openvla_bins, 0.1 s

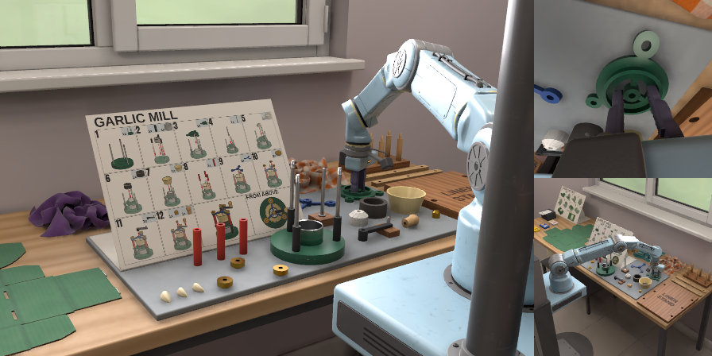R 226 26 1518, -2 96 29, 57 -23 79, 30. Base. Camera 1252, 1 -96 -29

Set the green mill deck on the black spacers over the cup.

128 128 128 128 127 128 107 128 128 128
